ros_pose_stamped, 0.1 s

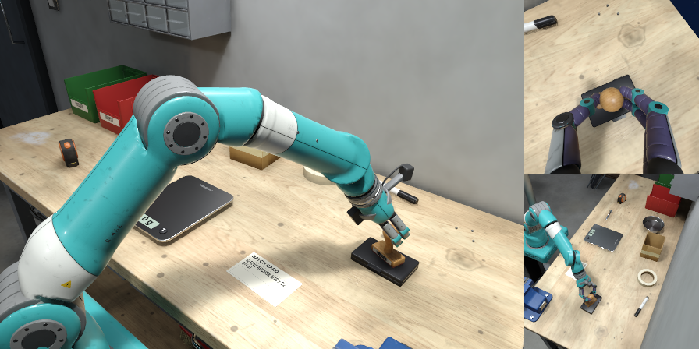R 579 -248 84, 53 -25 -81, -43 -90 0, 23, tips 0 -20 122, 10 16 123, -10 18 123. Camera -41 -447 560, 67 55 -51, 64 -77 1
pose: {position: {x: 0.5788, y: -0.2478, z: 0.0841}, orientation: {x: 0.927, y: -0.211, z: 0.302, w: 0.068}}
gripper: {position: 0.0229}
thumb: {thumb_x: 0.0000, thumb_y: -0.0203, thumb_z: 0.1225}
index: {index_x: 0.0097, index_y: 0.0161, index_z: 0.1229}
middle: {middle_x: -0.0097, middle_y: 0.0180, middle_z: 0.1230}

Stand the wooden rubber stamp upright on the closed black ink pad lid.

pose: {position: {x: 0.5788, y: -0.2477, z: 0.0821}, orientation: {x: 0.927, y: -0.211, z: 0.302, w: 0.068}}
gripper: {position: 0.0079}
thumb: {thumb_x: 0.0000, thumb_y: -0.0085, thumb_z: 0.1186}
index: {index_x: 0.0097, index_y: 0.0080, index_z: 0.1200}
middle: {middle_x: -0.0097, middle_y: 0.0104, middle_z: 0.1206}
